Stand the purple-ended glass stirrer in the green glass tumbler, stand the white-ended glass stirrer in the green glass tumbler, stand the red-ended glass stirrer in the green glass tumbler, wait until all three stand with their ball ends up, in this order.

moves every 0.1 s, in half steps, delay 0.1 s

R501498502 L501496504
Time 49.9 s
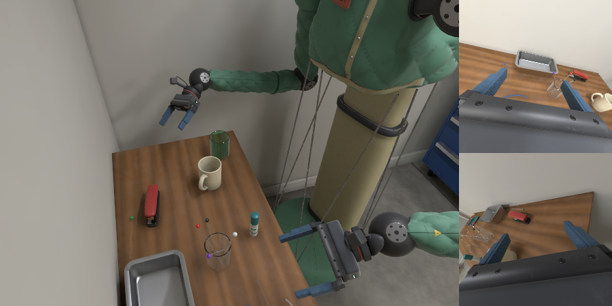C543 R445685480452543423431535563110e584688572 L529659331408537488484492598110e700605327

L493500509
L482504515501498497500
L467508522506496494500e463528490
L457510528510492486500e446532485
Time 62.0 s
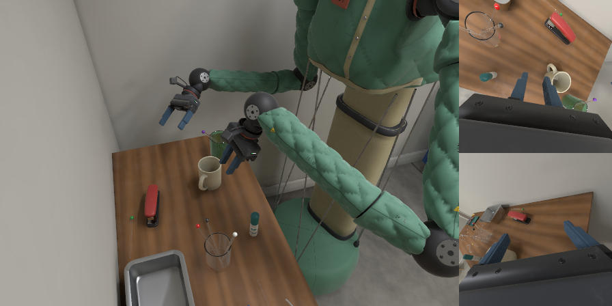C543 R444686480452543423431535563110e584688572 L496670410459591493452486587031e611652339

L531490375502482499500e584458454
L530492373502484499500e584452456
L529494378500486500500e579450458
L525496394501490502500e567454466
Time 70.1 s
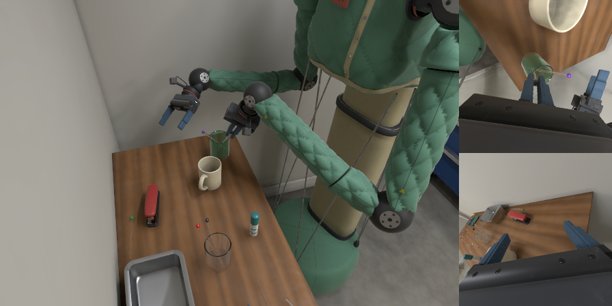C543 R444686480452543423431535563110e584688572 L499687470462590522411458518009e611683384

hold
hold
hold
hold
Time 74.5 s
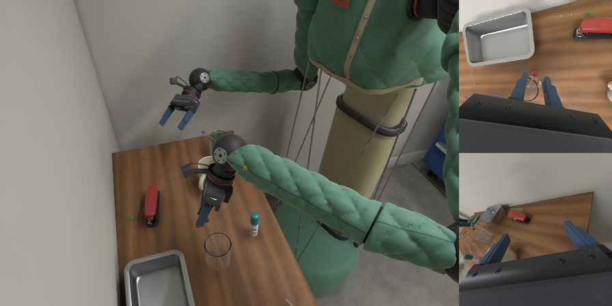C543 R445686480452543423431535563110e584688572 L478681374464590476504527596031e603622319

L487534494
L492520496
L497508499
hold
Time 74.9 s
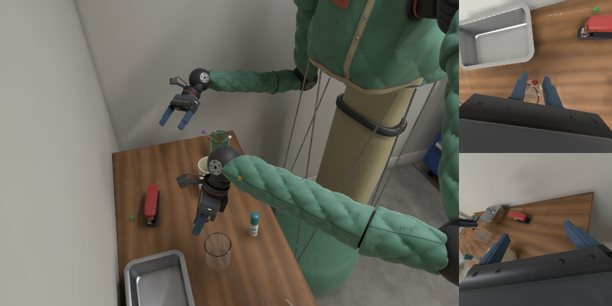C543 R444686480452543423431535563110e584688572 L476688373464590476504527596031e602624321

hold
L503496501498500501469
hold
L501498502
hold
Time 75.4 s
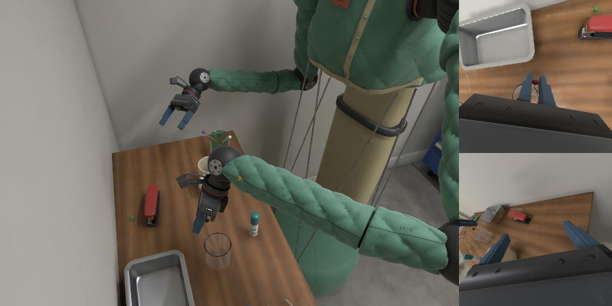C543 R445686480452543423431535563110e584688572 L476688373464590475504528596011e602624321

hold
hold
L494484506
L487468511e482500504
L478452516
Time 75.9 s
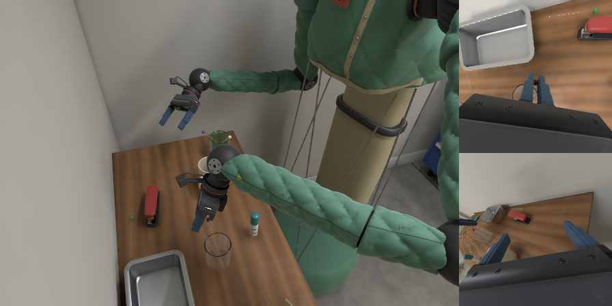C543 R445686480452543423431535563110e584688572 L475686373464590476504528596010e602624321

L477444519
L479428520
L487414524
L494404542499506498500
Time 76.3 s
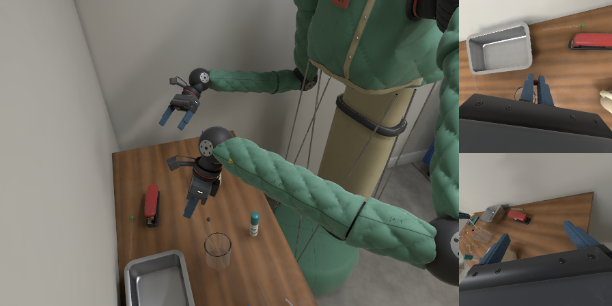C543 R444686480452543423431535563110e584688572 L470674377464590475504528596009e596622321

L495400565501512497500
L496408592501518496500
L500426608499522496500
L503444619499526496500e428496531
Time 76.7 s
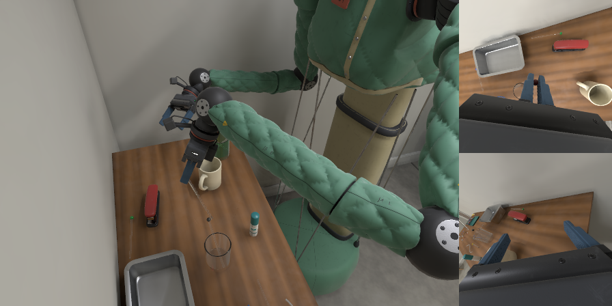C543 R445686480452543423431535563110e584688572 L469655391463591479513527595009e586616321

L507454629499530496500e428500536
L511468630499532496500e427502540
L514476633499532496500e427504545
L516484632499532496500e430508548
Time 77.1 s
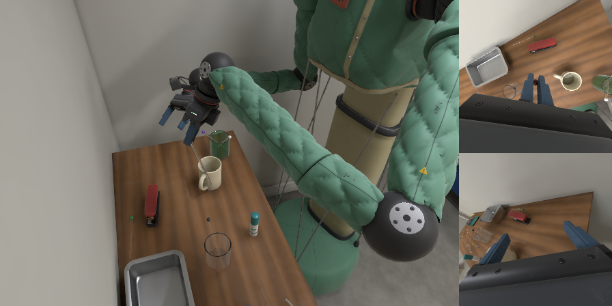C543 R444686480452543423431535563110e584688572 L470647418462591486534528590009e571615328

L520490631499532498500
L523496632499532498500e428494548
L524502631500532500500e420468545
L526506631500532500500
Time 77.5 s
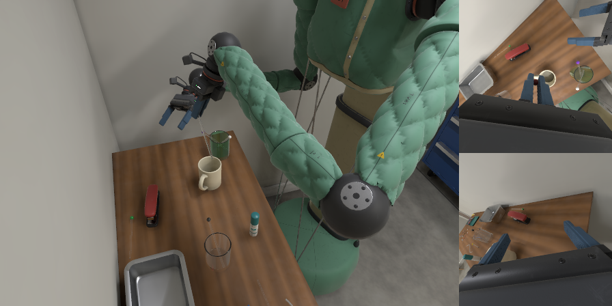C543 R444686480452543423431535563110e584688572 L474645446461592494554528579009e556615339

L528512630500534500500
L530518629498532501500
L532522629499530503500
L529528625499524503500e450528581
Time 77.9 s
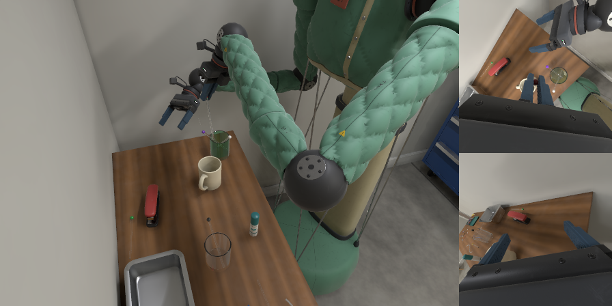C543 R444686480452543423431535563110e584688572 L479649473460592502571530564009e540613352

L524534617501518502500e457534585
L521542603500512500500e466536580
L516544581500506500500e476534565
L513538549e493528541
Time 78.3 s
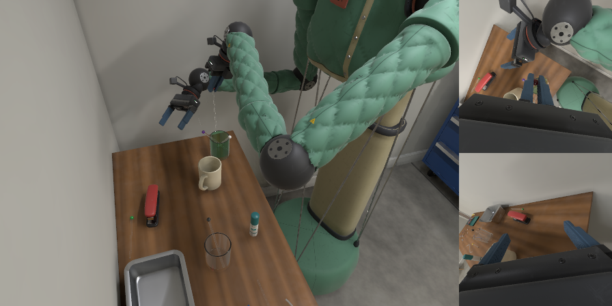C543 R444686480452543423431535563110e584688572 L483656494460591506577530555009e530619369

L510532522
L506516504
L504506501
hold
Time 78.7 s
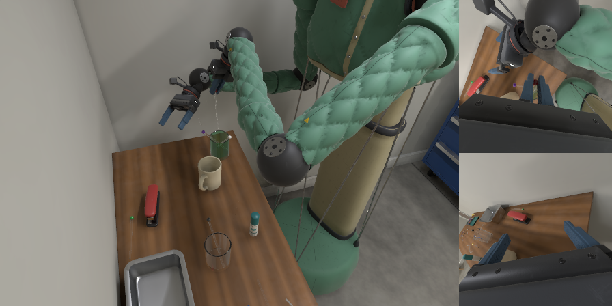C543 R444686480452543423431535563110e584688571 L484663501460591506578530555009e529623375

hold
hold
hold
L503496497
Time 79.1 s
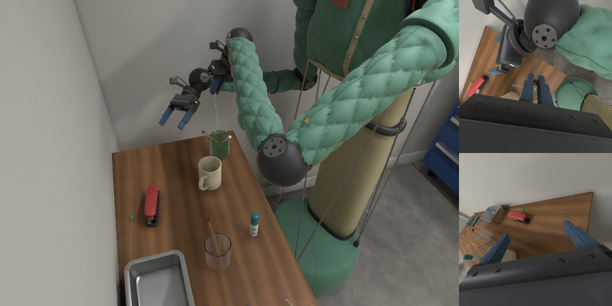C543 R444686480452543423431536563110e584688572 L484663501460591506578530555009e529623375

L505496496
hold
hold
hold
L504514494
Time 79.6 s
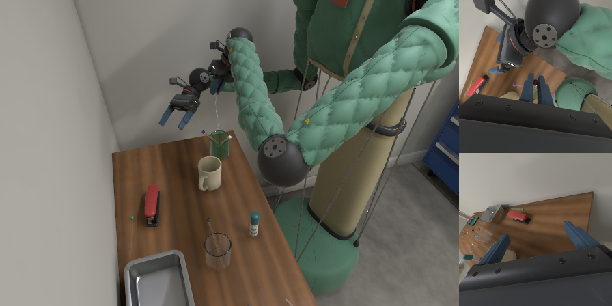C543 R444686480452543423431535563110e584688572 L484663501460591506578530555009e529623375

L507532489501502502500
L511552482
L512562479501502504500e533528478
L512566479e533530480
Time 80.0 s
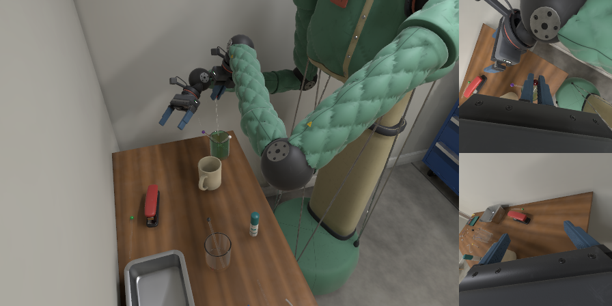C543 R444686480452543423431536563110e584688572 L485668500459591507578531554009e532625373

L512558481501502504500e516502478
L509548484e493474481
L506540487e495478485
L504534488e505496490
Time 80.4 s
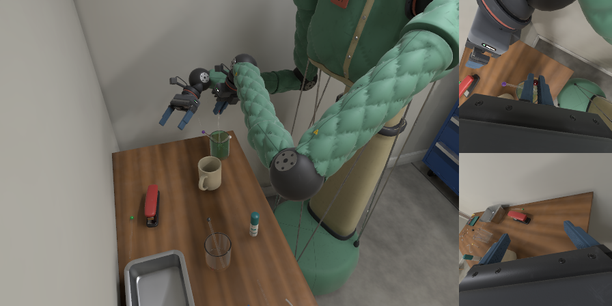C543 R444686480452543423431535563110e584688572 L487681495457590508578532554009e536627368

L507526489e511508494
L506512494e507506495
L506502498
hold
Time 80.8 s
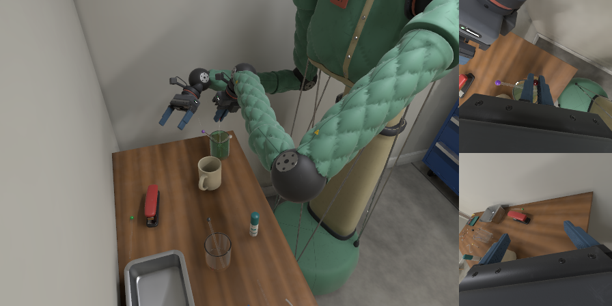C543 R444686480452543423431535563110e584688572 L487688493458590508578532554010e537627367

L502498499498500501500
hold
L502496499500500500521
hold
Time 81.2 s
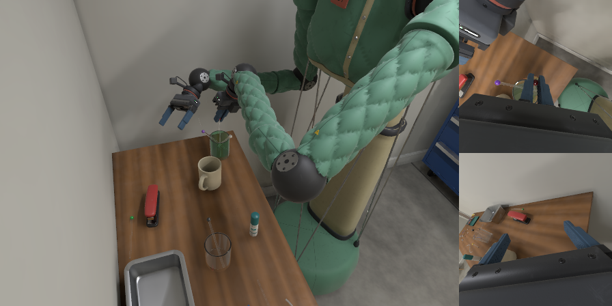C543 R444686480452543423431535563110e584688572 L487689493457590508578532553009e537627367

hold
hold
L504496501
L508486499
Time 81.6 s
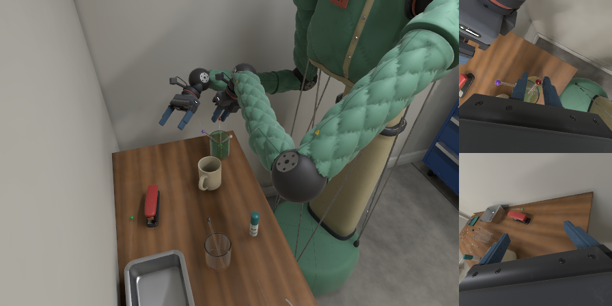C543 R444686480452543423431535563110e584688572 L487688493458590508578532554030e537627367

L514472497
L525456493
L535444492498500501515
L549432487e502480480
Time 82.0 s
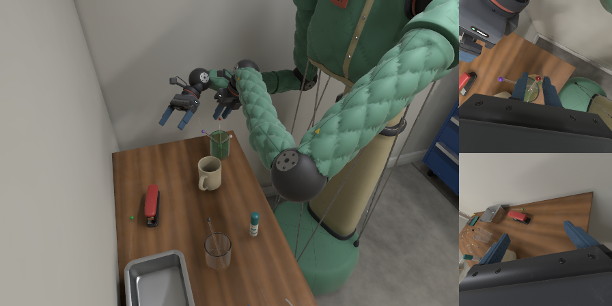C543 R444686480452543423431536563110e584688572 L489685493458590508578532554030e536625366

L558430484500500500533e506482475
L560432483e508482474
L554442483500500500512e505482479
L541456490
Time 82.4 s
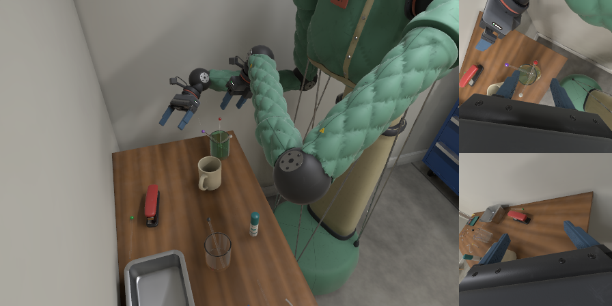C543 R444686480452543423431535563110e584688572 L500670490457590508578532553063e537621361

L527470493
L516482497
hold
hold
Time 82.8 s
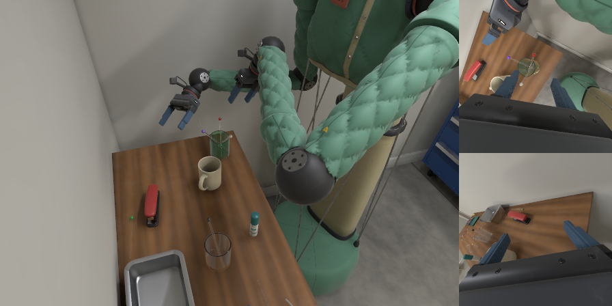C543 R444686480452543423431535563110e584688572 L506663488457590508578532553066e537618359

hold
hold
hold
hold
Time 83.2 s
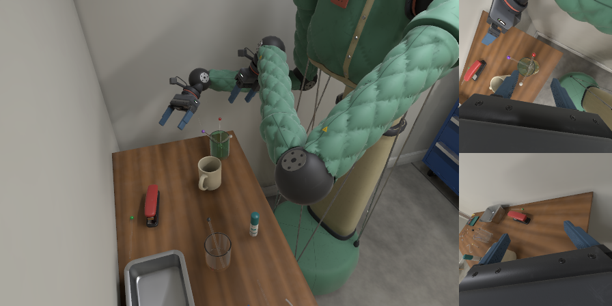C543 R444686480452543423431535563110e584688572 L506663488457590508578532553066e537618359

hold
hold
hold
hold
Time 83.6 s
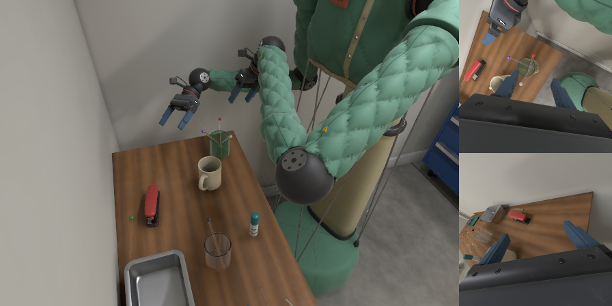C543 R444686480452543423431535563110e584688572 L506663488457590508578532553066e537618359

hold
hold
hold
hold
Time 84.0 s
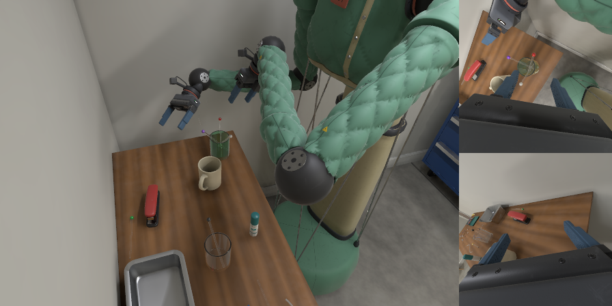C543 R444686480452543423431535563110e584688572 L506663488457590508578532553066e537618359

hold
hold
hold
hold
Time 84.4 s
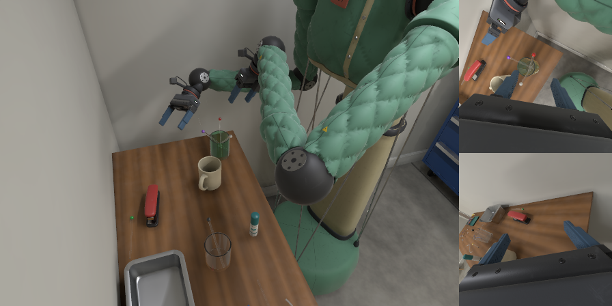C543 R444686480452543423431535563110e584688572 L506663488457590508578532553066e537618359

hold
hold
hold
hold
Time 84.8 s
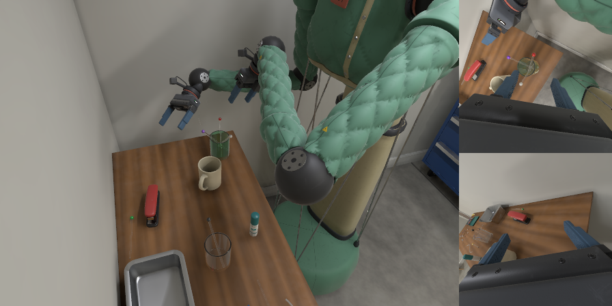C543 R444686480452543423431535563110e584688572 L506663488457590508578532553066e537618359

hold
hold
hold
hold
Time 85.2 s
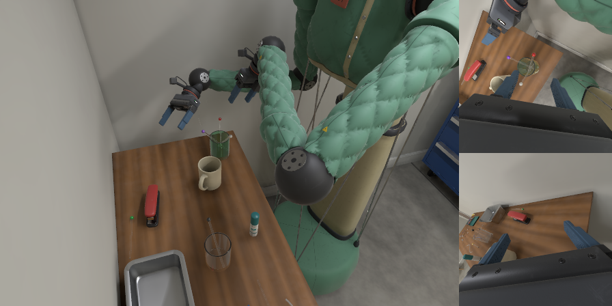C543 R444686480452543423431535563110e584688572 L506663488457590508578532553066e537618359

done
